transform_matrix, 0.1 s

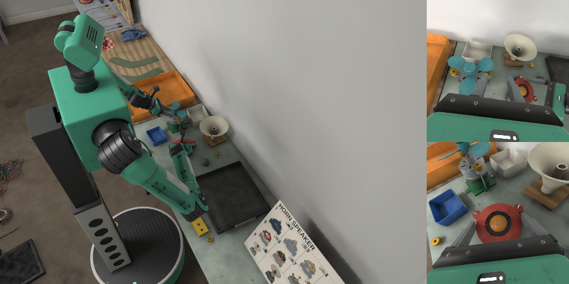R 427 145 862, 37 67 -64, 88 -48 0, 105. L 423 288 996, 74 -13 -66, -13 -99 6, 44. Base. Camera 32 -954 2183, 31 59 -75, 88 -47 0
right matrix: 0.305 0.876 0.373 0.427 0.561 -0.482 0.673 0.145 0.770 0.004 -0.638 0.862; gripper: 0.105
left matrix: 0.663 -0.125 0.738 0.423 -0.040 -0.990 -0.132 0.288 0.748 0.058 -0.661 0.996; gripper: 0.044
base: 0.000 0.000 0.000

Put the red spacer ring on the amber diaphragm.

right matrix: 0.305 0.877 0.371 0.427 0.562 -0.481 0.673 0.145 0.769 0.003 -0.639 0.860; gripper: 0.095
left matrix: 0.663 -0.125 0.738 0.423 -0.041 -0.991 -0.131 0.288 0.748 0.056 -0.661 0.996
